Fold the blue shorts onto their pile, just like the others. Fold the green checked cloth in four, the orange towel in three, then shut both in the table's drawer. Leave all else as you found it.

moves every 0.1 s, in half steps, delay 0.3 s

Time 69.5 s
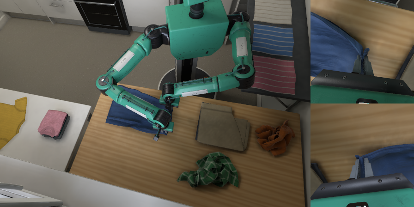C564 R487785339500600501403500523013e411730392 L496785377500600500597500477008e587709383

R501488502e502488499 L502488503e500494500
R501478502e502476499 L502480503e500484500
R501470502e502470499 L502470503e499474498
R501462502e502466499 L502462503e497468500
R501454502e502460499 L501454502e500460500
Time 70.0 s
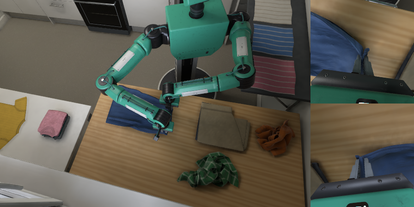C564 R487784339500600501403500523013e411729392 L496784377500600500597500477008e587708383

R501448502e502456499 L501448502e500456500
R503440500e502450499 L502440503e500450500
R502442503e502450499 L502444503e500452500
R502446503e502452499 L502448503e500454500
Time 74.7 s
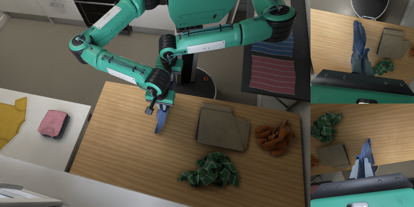C564 R489698340500600500403500525013e412653391 L499698377500600500597500474008e590630384

R527462510500518500500 L554464503500518500500e550480504
R527472513500522500500 L557472504502522499500
R529478516500524500500 L558478502502524499500
R530484518500526500500 L558484502502526499500
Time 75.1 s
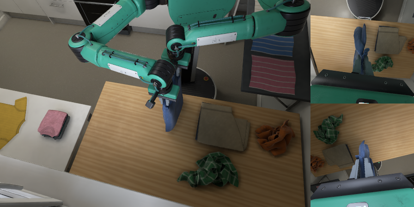C564 R493688341500600500407500536013e414648389 L507689377499600499594500465008e598625385

R530486521498526501500 L560486501502526499500
R531488522500526500500 L561488503500528500500
R529490523500528500500 L561490503500528500500
R530492525500528500500 L560490501502528499500
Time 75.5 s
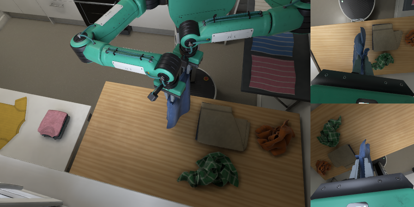C564 R499684344500600500414500552013e418646387 L519685377499600500586500449008e610624386

R530494525500528500500 L559490500500528497500e554504510
R533496525500528500500 L560494501500528497500e555506512
R536496526500528500500 L562496500500528500500e558506515
R539496526500526500500 L562498500502528499500
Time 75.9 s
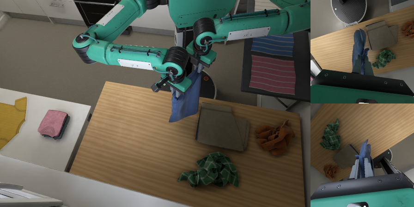C564 R505683348500600499426500568013e421645385 L531684377499600500574501433008e622625387

R540496528500526500500 L563496499502528499500
R540498528500526500500 L563498499500528500500
R541498530500526500500 L563498499500528500500
R542498531500528500500 L560498498500528497500
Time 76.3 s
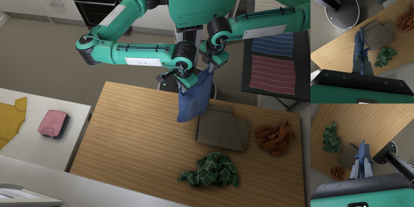C564 R512683353500600500441500581012e425644382 L543683376500600500559500419007e634626390

R543498533500528500500e533490484 L560496498500528497500
R542498531500528500500 L559496497499528498500
R543496533500526500500 L558498498500528500500
R545498532500526500495 L556498499502528499500e546508526
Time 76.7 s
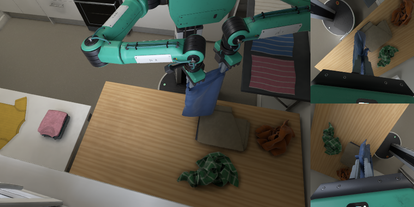C564 R521683359500600500459500591012e431644379 L556683375500600500542500409007e645629395

R544498530500528500495 L554498496502528499500
R542498531500528500500 L551498495499528498500
R543498533500528500500 L549498497499528498500
R543500533500528500500 L549498497499528498500
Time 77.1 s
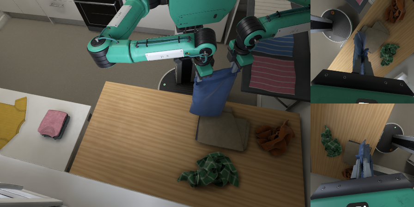C564 R530683365500600500477500597008e438642376 L568683374499600500523501403007e655631400

R543500533500528500500 L548498495502528499500
R543500533500528500500e546486489 L546498496502528499500
R543498533500528500500 L544498496499528498500
R539498531500524500500 L539498496499526498500
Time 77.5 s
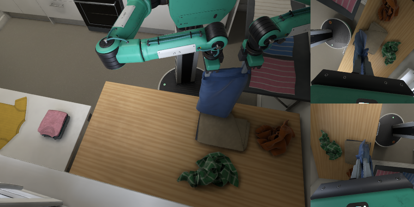C564 R540683371500600499497501600008e446641373 L578684373499600500503500400007e663634406

R534500527500522500500 L534498495499522498500
R525500521500516500500 L525498497499516498500
R516498516500512500500 L516498498499512498500
hold
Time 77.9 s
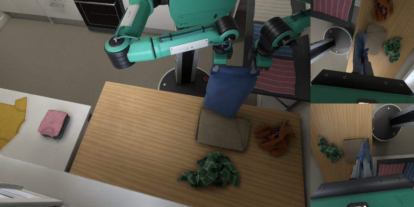C564 R549683377500600499516501599007e456638371 L587684372499600500484500401007e670636411

R498498504
hold
hold
R495498504
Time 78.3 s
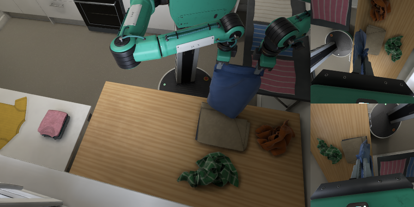C564 R553683380500600499523501597007e461637370 L590684371499600500477500403007e672637413

hold
hold
hold
hold
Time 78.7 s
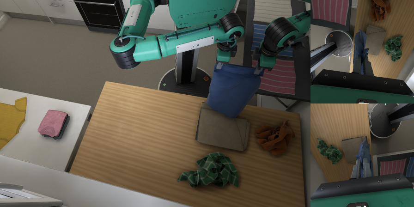C564 R553683380500600499523501597007e461637370 L590684371500600500477500403007e672637413

hold
hold
hold
hold
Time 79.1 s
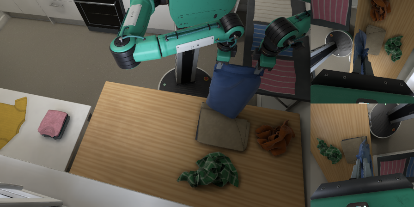C564 R553683380500600499523501597007e461637370 L590684371500600500477500403007e672637413

hold
hold
hold
hold
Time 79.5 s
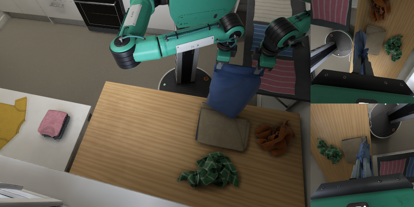C564 R553683380500600499523501597007e461637370 L590684371500600500477500403007e672637413

hold
hold
hold
hold
hold
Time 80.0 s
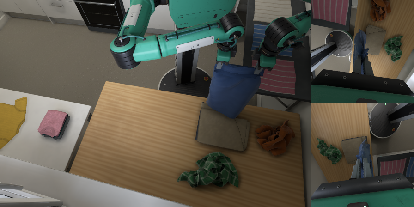C564 R553683380500600499523501597007e461637370 L590684371500600500477500403007e672637413

hold
hold
hold
hold
hold
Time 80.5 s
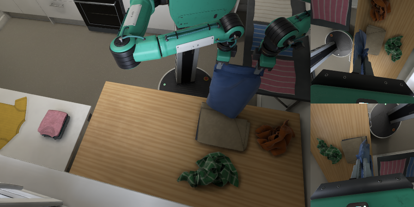C564 R553683380500600499523501597007e461637370 L590684371500600500477500403007e672637413

hold
R495504496501500502500 L496502495
R493510490 L493508487e490500490
R490518483 L489516478e483504483
R488524477 L486522473e480508480
R486528471503500500500 L483526470e479512478
R487528468 L485526469499500498500e479512478
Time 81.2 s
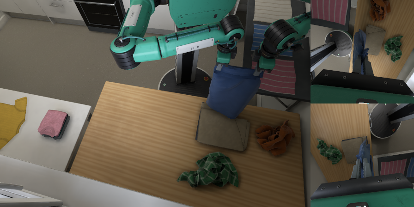C564 R552685378500600499523501597007e460638370 L589685369499600500477500403007e672637412

R488530469 L487528468e480512480
R488530469 L489528468
R488530469 L489528468
R488528467 L489528468
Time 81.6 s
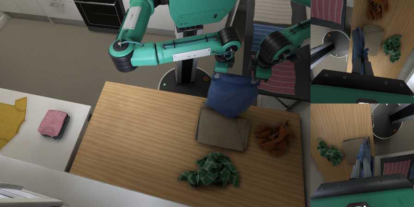C564 R550691372500600501523499597007e458642370 L587691363500600500477500403007e668639409

R489528468 L491528467
R489528468 L491528467
R489528468 L491528467
R489530468 L489528468
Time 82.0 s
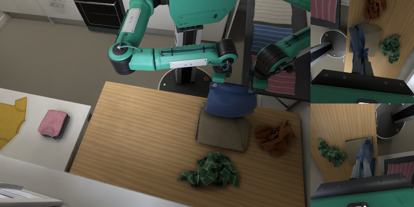C564 R548698364499600501523499597007e456646370 L585698355500600500477500403007e664642405

R489528468 L489526468
R489528468 L491528467
R489528468 L491528467
R489530468 L491528467
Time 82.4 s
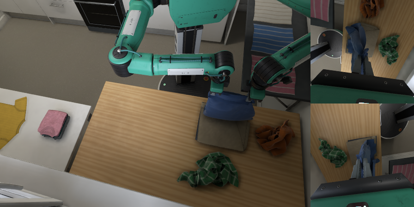C564 R547704357499600501523499597007e455650370 L583705348500600500477500403007e660646401

R489530468e504510499 L491528470
R489530468 L492528469
R491528470 L492528469
R489530471 L492528469
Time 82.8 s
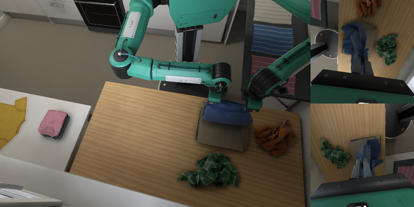C564 R545711350500600501523499597007e454653370 L582711341500600500477500403007e655649398

R490526473 L492524471
R492522476 L492522476
R494516482 L494516482
R495510489 L496508488
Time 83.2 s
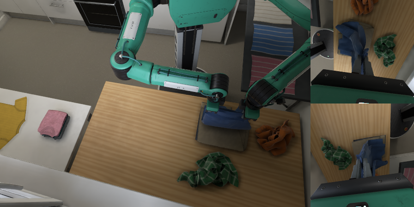C564 R543717343500600501523499597007e454656370 L580718334500600500477500403007e650653395

R498504497 L499502496
hold
hold
hold
